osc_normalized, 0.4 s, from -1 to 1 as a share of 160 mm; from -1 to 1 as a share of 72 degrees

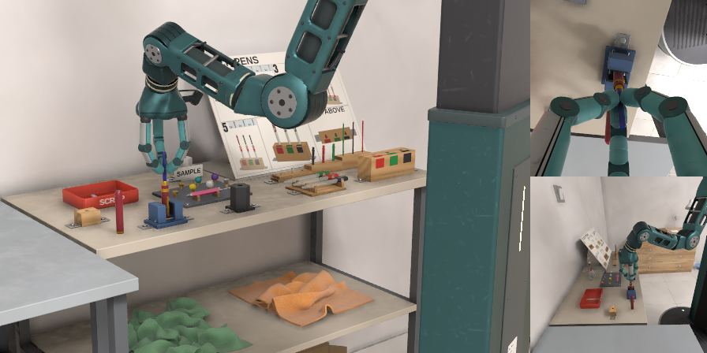R 508 -17 114, -3 2 -100, -76 64 4, 4, tips 0 -8 152, 10 6 153, -10 6 152. Base. Camera -514 1266 504, 51 -82 -24, -85 -53 0

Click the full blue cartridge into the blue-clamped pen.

[0.001, 0.000, 0.093, 0.000, 0.000, 0.000, 0.74, 0.000, -0.080, 0.001, 0.058, 0.039, 0.001, -0.056, 0.038, 0.001, 0.000, 0.000, 0.000]
